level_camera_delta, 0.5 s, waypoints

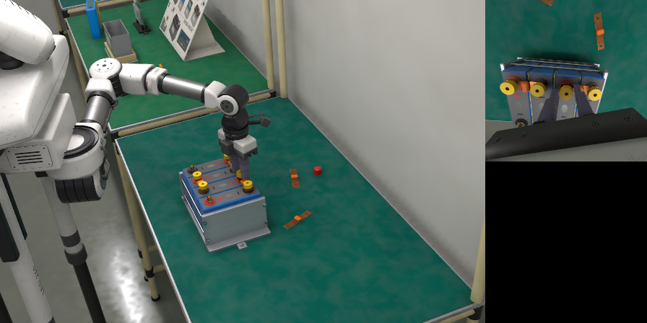R -91 1005 1413, 0 100 0, 62 0 -78, 30. Base. Camera 1160, -5 57 82, 100 8 0

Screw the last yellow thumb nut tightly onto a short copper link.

R500499500500375501500
